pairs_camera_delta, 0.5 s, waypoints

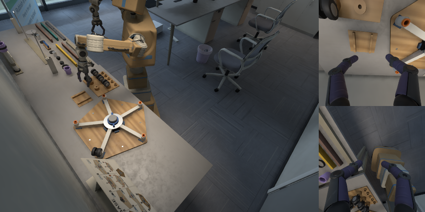R -577 -685 1652, -9 64 76, 94 -19 27, 46, tips 0 -31 146, 0 31 147. L -548 -170 1258, -19 77 61, 80 48 -35, 68, tips 0 42 146, 0 -42 146. Base. Camera 1067, 9 -64 -76

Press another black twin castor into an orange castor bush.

R: position x=+0 y=+0 z=+1 grip=-1 thumb thumb_x=+0 thumb_y=+0 thumb_z=+0 index index_x=+0 index_y=+0 index_z=+0 | L: position x=-29 y=-102 z=+130 rotation rx=+2.7 ry=+6.6 rz=+6.3 grip=+1 thumb thumb_x=+0 thumb_y=+1 thumb_z=+0 index index_x=+0 index_y=+0 index_z=+0 | base forward=+0 left=+0 turn_left=+0.0
